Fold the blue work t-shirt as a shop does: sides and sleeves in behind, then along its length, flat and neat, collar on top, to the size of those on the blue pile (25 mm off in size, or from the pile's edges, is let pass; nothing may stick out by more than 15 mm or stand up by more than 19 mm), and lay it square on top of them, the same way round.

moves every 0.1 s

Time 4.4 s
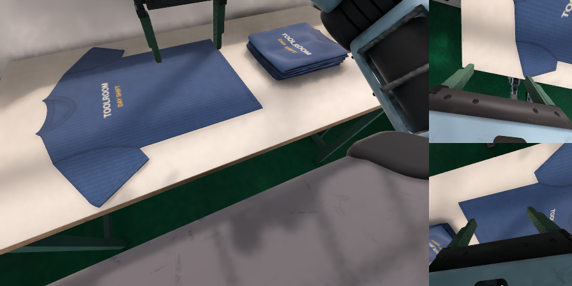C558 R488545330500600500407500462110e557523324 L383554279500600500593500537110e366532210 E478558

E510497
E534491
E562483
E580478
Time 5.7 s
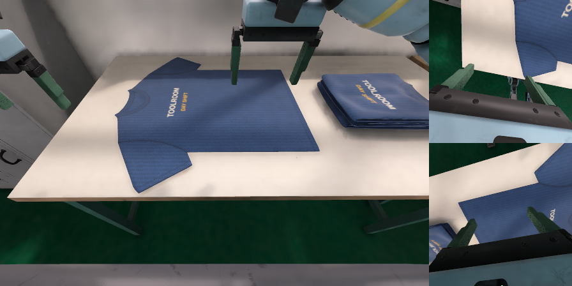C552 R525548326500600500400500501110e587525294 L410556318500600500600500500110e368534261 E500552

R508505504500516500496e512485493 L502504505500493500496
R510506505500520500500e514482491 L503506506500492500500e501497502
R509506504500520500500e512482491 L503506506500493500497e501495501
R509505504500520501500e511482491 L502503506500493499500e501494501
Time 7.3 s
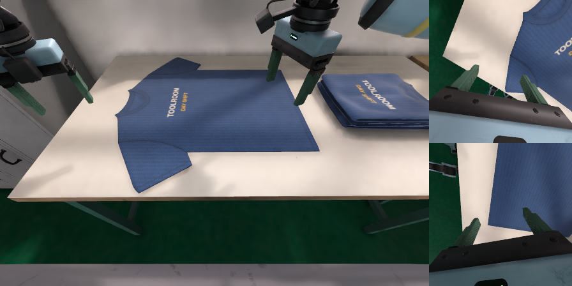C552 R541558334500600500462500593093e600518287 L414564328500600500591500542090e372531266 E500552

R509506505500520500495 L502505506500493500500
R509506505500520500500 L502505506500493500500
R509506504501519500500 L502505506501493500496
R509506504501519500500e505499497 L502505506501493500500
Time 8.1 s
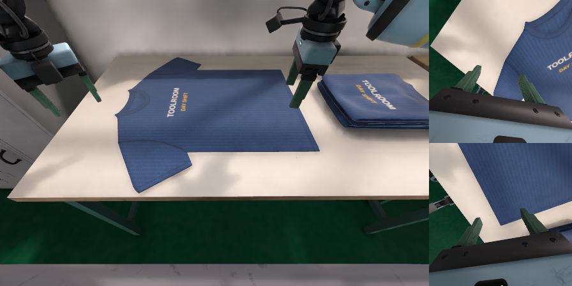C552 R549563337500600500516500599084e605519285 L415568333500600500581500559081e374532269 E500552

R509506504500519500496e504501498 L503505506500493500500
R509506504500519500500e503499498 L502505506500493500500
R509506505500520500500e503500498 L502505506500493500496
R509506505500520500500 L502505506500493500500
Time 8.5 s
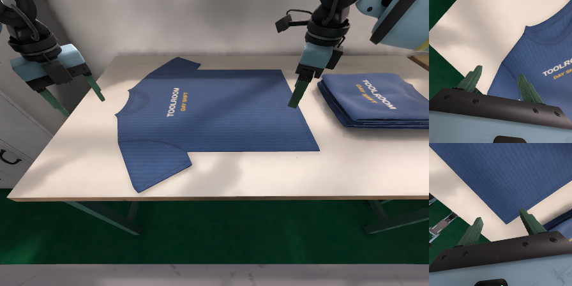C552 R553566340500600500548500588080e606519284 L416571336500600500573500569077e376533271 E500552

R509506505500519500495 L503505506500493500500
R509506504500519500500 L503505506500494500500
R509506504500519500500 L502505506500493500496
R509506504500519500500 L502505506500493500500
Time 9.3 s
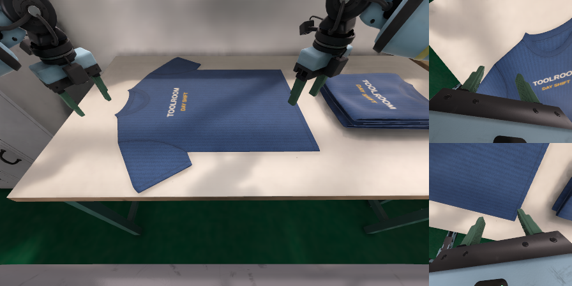C552 R561571343500600500587500550071e609522283 L418575341500600500558500581068e379534275 E500552

R510507504500519500496 L503505506500493500500
R509507504500519500500 L502505506500493500500
R509506505500519500497 L502505506500493500496
R509506505500519500500 L502505506500493500500
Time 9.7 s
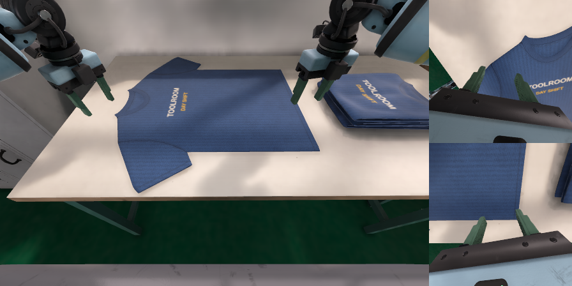C552 R565574345500600500598500519064e610523283 L420577344500600500548500588064e381535277 E500552

R509506504500519500500 L502505507500493500500
R509506504500519500500e503499497 L502505506500493500500
R509506505501520500496 L502505506500493500496
R509505505500520500500 L502505506500493500500
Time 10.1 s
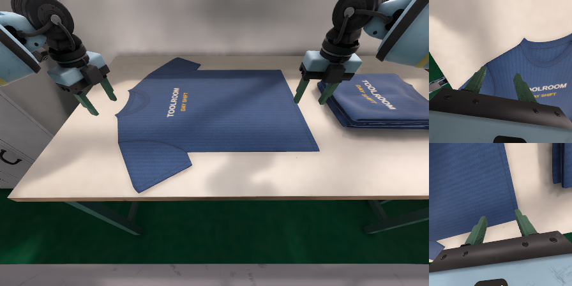C552 R569577347500600500599500489060e611524282 L420580346500600500538500592060e383536279 E500552

R509507504500519500500 L503506506500493501500
R506508503500519500500 L502507504500494501500
R504510502500519500500 L501508502500495500497
R503510502500519500500 L500509502501495500500
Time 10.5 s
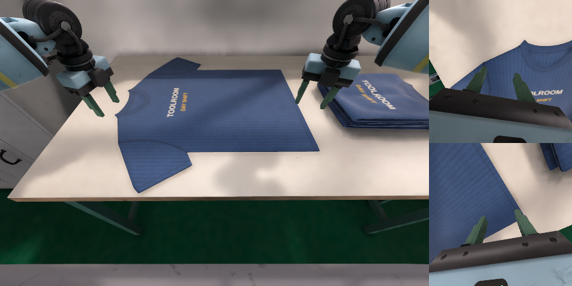C552 R572581349500600500592500461060e611525282 L421583348500600500530500595057e385537280 E500552

R503510502500519500497 L500509502501495500500
R504510502500520500500 L500509502500495500500
R504511502500520500497 L501509502500495500500
R503511501500519500500 L501509502500495500500
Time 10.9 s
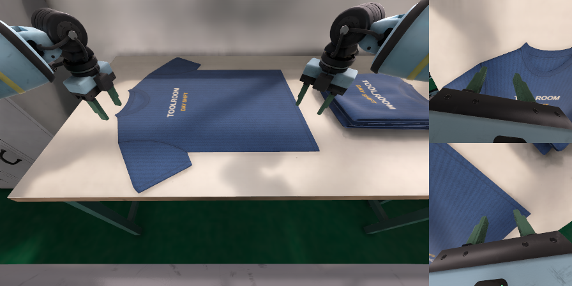C552 R573585349500600500577500436056e611527282 L421587349500600500522500597057e385539280 E500552

R503511501500519500500 L501509501500495500497
R503510502500519500500 L501509501500495500500
R503510502500519500500e501501500 L501509502500495500500
R503510502500519500500 L501509502500495500500
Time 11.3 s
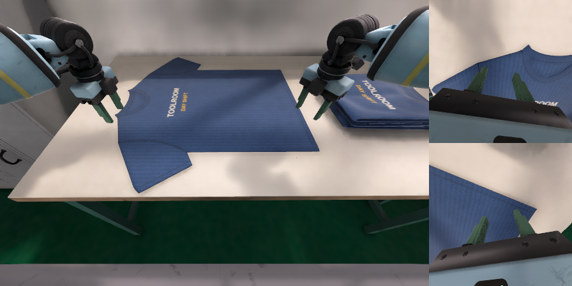C552 R574589350500600500558500419056e612529283 L422590349500600500516500599054e386540281 E500552

R503510502500519500496 L501509502500495500500
R503511501500519500500 L500509502500495500500
R503511501500520500500 L500509502500495500497
R504511502500520500500 L500510501500495500500
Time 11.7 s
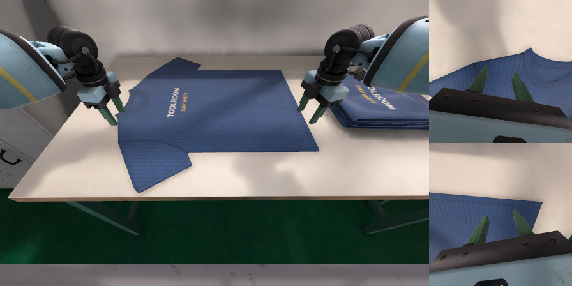C552 R576595351500600500528500404052e612530283 L422595350500600500507500600051e386542281 E500552

R504510502500519500500 L501510501500495500500
R503510502500519500500 L501509502500495500500
R503510502500518500500 L501508502500495500500
R501506501500511500497 L500505501
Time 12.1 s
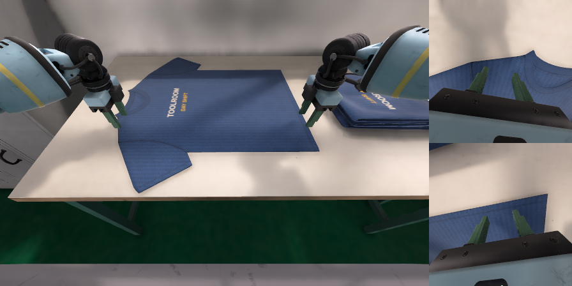C552 R577599352500600500504500400052e611533283 L422598351500600500501500600051e387544282 E500552

R500502500500504500497 L500502500500499500500
hold
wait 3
R501501500 L500501500
R501503501 L500503500
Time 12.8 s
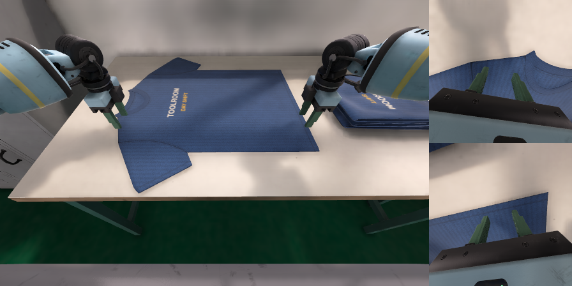C552 R577599352500600500500500400049e611533283 L422599351500600500500500600051e387544282 E500552

R501505501500499500500 L500505500
R500505501 L500506501e500499500
R501506501e499498500 L500506501
R501506500e499500501 L500505500
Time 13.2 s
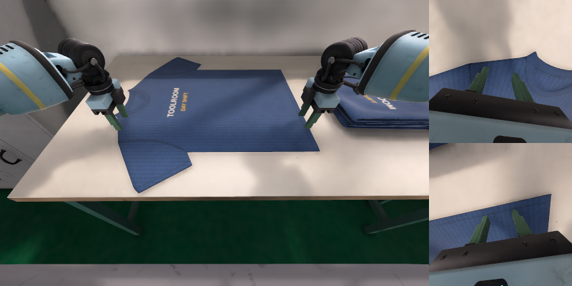C552 R578601352500600500501500400049e611533283 L422601351500600500500500600051e387544282 E500552

R500504501e500500499 L500506500
R500504500e500502500 L500505500
R500503500 L500503500
R500503500 L500502500
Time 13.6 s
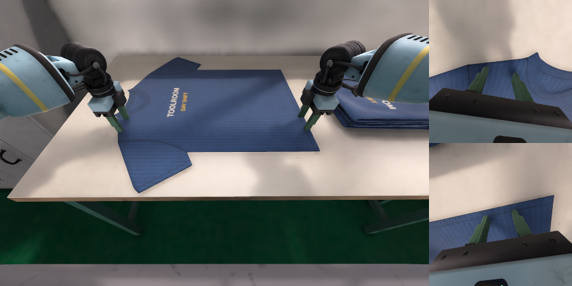C552 R578603352500600500501500400049e611534284 L422603351500600500500500600051e387545282 E500552

R500503500 L500503500
R500503500 L500503500
R500503500 L500503500
R500503500 L500502500
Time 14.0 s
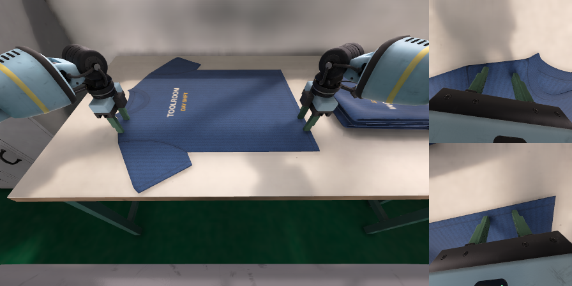C552 R578604352500600500501500400049e611534284 L422604351500600500500500600051e387545282 E500552

R500503500 L500502500
R500503500 L500503500
R500502500 L500503500
R500502500 L500503500500500500497
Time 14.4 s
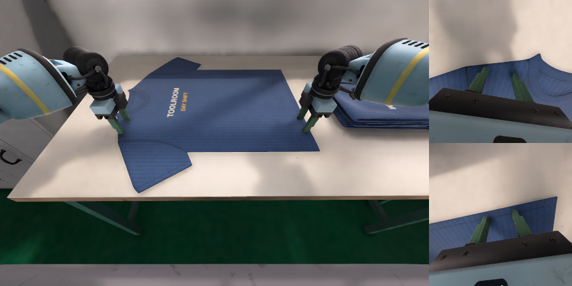C552 R578605352500600500501500400049e611535284 L422605351500600500500500600051e387546282 E500552

R500503500 L500503500500500500496
hold
R500500500 L500500500
hold
L500501500500500500503
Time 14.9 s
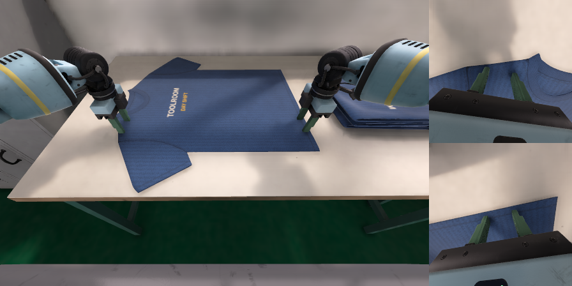C552 R578605352500600500501500400049e611535284 L422605351500600500500500600047e387546282 E500552

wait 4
R500502500 L500502500
R500503500 L500503500
hold
R500503500 L500503500
R500504500 L500504500
hold
R500504500500500500500
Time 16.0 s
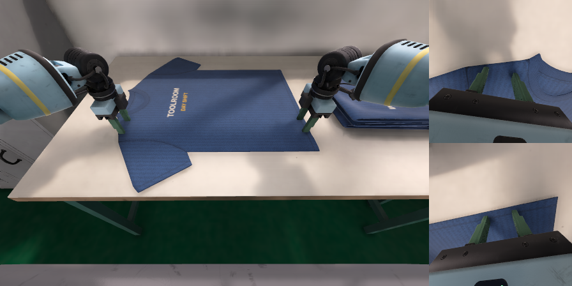C552 R578606352500600500501500400049e611535284 L422606351500600501500499600050e387546282 E500552

R500504500500500500494 L500504500499500500492
hold
hold
hold
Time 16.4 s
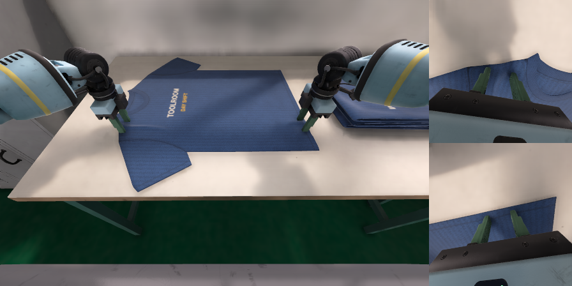C552 R578606352500600500501500400043e611535284 L422606351500600500500500600043e388546282 E500552

R500504501500500500496 L499504500500500500496
hold
hold
hold
R500504500500500500494 L500505500499500500494
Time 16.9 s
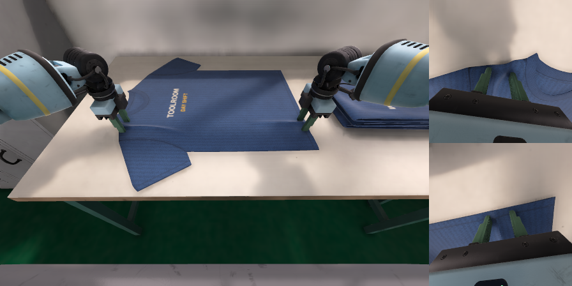C552 R578606352500600500501500400039e611535284 L422606351500600501500499600039e387546282 E500552

hold
L500504500
hold
R500504500500500500495 L500504500499500500496
hold
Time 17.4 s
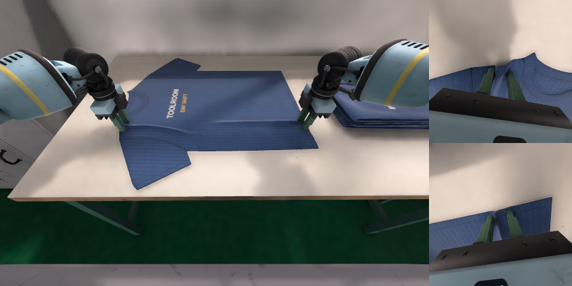C552 R578606352500600500501500400029e611535284 L422606351500600500500500600029e387546282 E500552

L500505500
hold
R501504501500500500495 L500504500500500500494
hold
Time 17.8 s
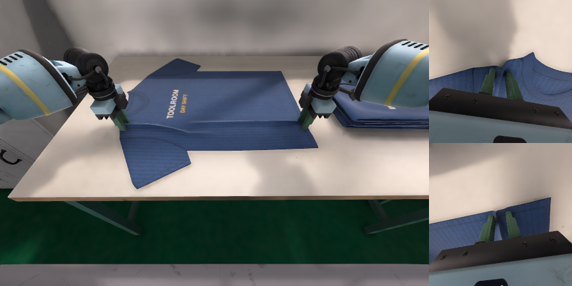C552 R578606352500600501501501400024e611535284 L422606352501600501500499600023e387546282 E500552

R500504500
hold
R500504500499500500495 L499505500499500501495
hold
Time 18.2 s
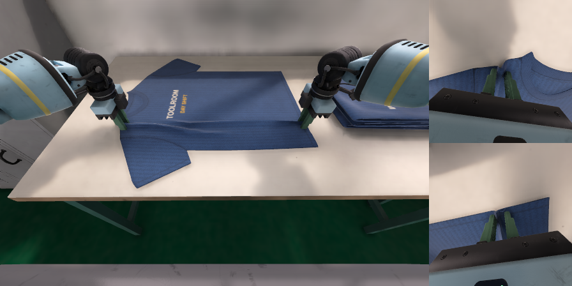C552 R578606352500600500501500400019e611535284 L422606352500600501500499600019e387546282 E500552

hold
hold
R501504500500500500494 L499504500499499500495
hold
hold
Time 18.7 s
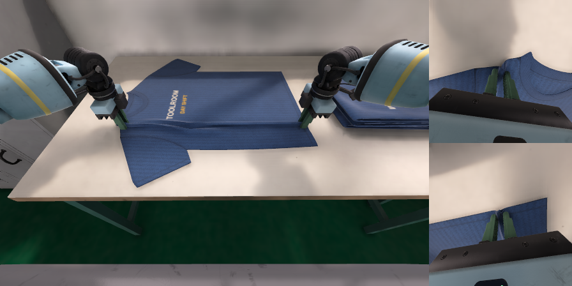C552 R578606352499600501501501400014e611535284 L422606352500600500499500600014e388546282 E500552

hold
R501504500500500499496 L500505499500500500495
hold
hold
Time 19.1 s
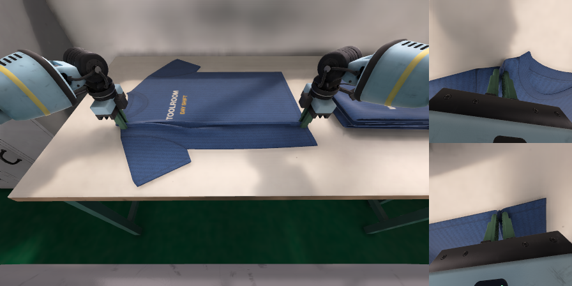C552 R578606352500600501501501400010e611535284 L422606351501600501499499600009e387546282 E500552

R500505500499500500500 L499504500
R500504500499500500497 L499504500499500500497
hold
R501505500 L500505500499500501503
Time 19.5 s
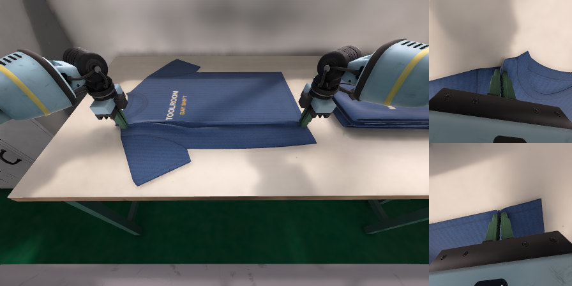C552 R578606352500600500501500400006e611535284 L422606352501600501499499600005e387546282 E500552

hold
R500501501 L500500501500500500500
R500501501500500500496
hold
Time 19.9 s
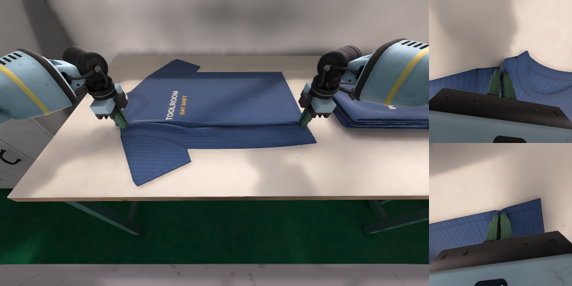C552 R578605352500600500501500400004e611535284 L422605351500600501499499600006e387546282 E500552

R500501500500500500505
R500501500
hold
R501501500500500500497
hold
R500501500
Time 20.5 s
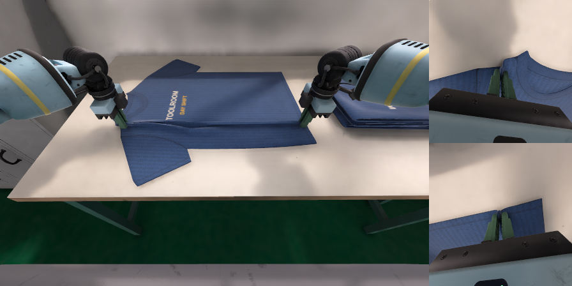C552 R578605352500600500501500400008e611535284 L422605352500600501499499600006e387546282 E500552

R500501500500500500505
R500501500500500500490 L500501500500500500495
hold
R500501500499500500500 L500501500499501500500
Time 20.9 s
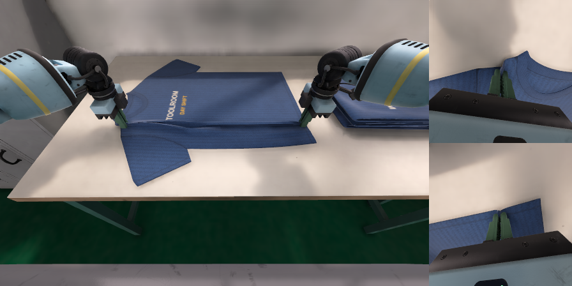C552 R578605352500600500501500400004e611535284 L422605351500600501499499600004e387546282 E500552

hold
R500498501500500500500 L500498501500500500500
R501490502502500500500 L499491502502500500500
R501484503503501500500 L499484503503500500500
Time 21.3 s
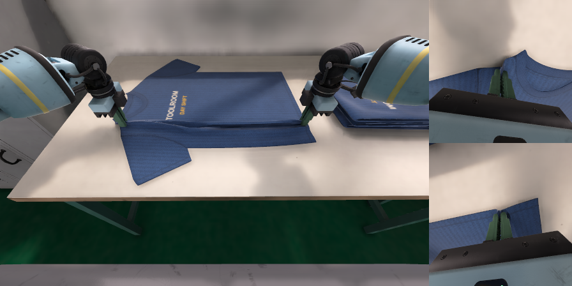C552 R578604352500600501501501400004e611534283 L422604352500600501500499600004e387545281 E500552

R500481503503500500500 L499481503503500500500
R500482503502500499500 L500481503503500500500
R501481504502500499500 L500482504503500500500
R501482503503500500500 L499482504
